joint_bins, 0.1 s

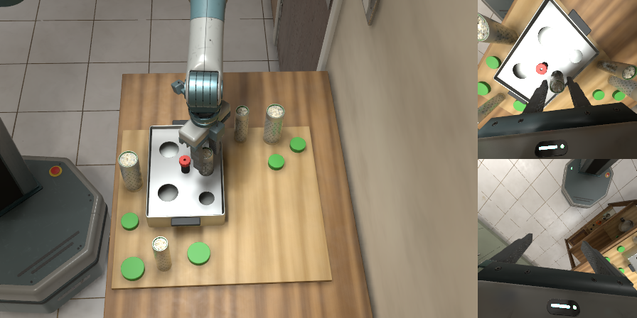R joints 111 58 -88 129 -70 98 -108, 441 -280 321, 0 0 -100, 0 100 0, 128. L joints 93 60 -102 104 -92 80 -126, 578 391 122, 1 1 -100, -18 98 0, 50. Torso joints 740. Base. Camera 1124 -74 1252, -37 39 -85, 68 73 4

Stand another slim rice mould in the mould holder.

128 128 128 128 128 128 128 255 132 130 131 128 131 134 126 99 128 128 128 128
